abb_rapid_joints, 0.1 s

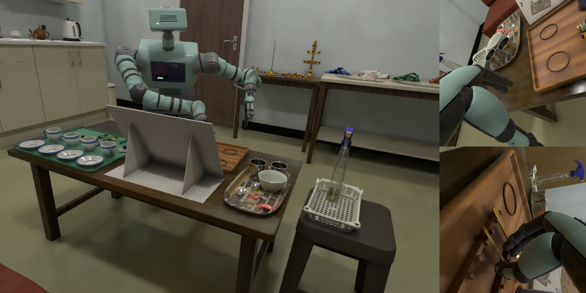R joints 93 2 -85 75 33 -83 72, 545 206 28, 46 -21 -86, 58 80 12, 17, tips 13 23 104, 18 53 105, 4 53 105. L joints -9 63 41 135 85 -83 48, 450 420 165, 0 0 -100, -100 0 0, 81, tips 13 11 103, 18 -89 104, 3 -89 105. Torso joints 18. Base. Camera 1774 108 497, -92 12 -36, 11 99 6
T_ROB_R: MoveAbsJ [93.4,1.5,-84.6,74.6,32.7,-83.1,72.5], vmax, fine, tool0;
T_ROB_R: g_MoveTo 16.8;
T_ROB_R: Set_thumb [12.8,23.5,104.4];
T_ROB_R: Set_index [17.8,52.6,105.1];
T_ROB_R: Set_middle [3.8,53.3,105.3];
T_ROB_L: MoveAbsJ [-8.7,62.9,40.6,134.8,84.8,-83.1,48.2], vmax, fine, tool0;
T_ROB_L: g_MoveTo 80.6;
T_ROB_L: Set_thumb [12.6,10.7,103.1];
T_ROB_L: Set_index [17.8,-89.3,104.2];
T_ROB_L: Set_middle [3.4,-89.4,105.4];
Set_torso [17.8];
Set_base [0.0,0.0,0.0];

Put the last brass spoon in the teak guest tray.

T_ROB_R: MoveAbsJ [95.1,4.8,-83.0,76.4,39.5,-75.8,67.5], vmax, fine, tool0;
T_ROB_R: g_MoveTo 14.0;
T_ROB_R: Set_thumb [12.8,26.0,104.4];
T_ROB_R: Set_index [17.8,52.3,105.0];
T_ROB_R: Set_middle [3.8,52.4,105.3];
T_ROB_L: MoveAbsJ [-8.7,62.9,40.7,134.8,84.8,-83.1,48.2], vmax, fine, tool0;
T_ROB_L: Set_thumb [12.5,10.1,103.2];
T_ROB_L: Set_index [17.7,-88.7,104.3];
T_ROB_L: Set_middle [3.4,-89.5,105.3];
